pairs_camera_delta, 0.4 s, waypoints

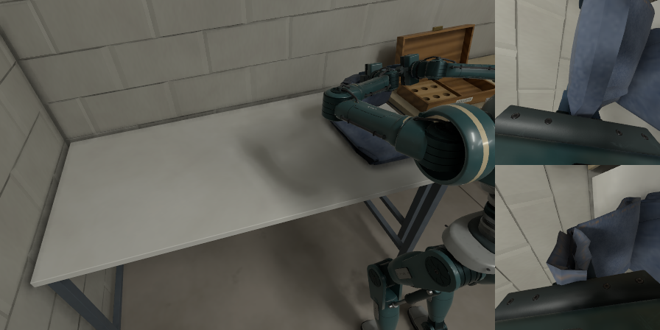R 598 -398 1268, -35 -28 90, 21 91 36, 13. L 473 -364 1252, -9 -34 94, 13 93 35, 15. Base. Camera 1673, -7 -74 -67

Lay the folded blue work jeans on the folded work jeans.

R: position x=+7 y=+24 z=-8 grip=-6 | L: position x=+8 y=+24 z=-9 rotation rx=+0.2 ry=+0.0 rz=+0.1 grip=-7 | base forward=+0 left=+0 turn_left=+0.0
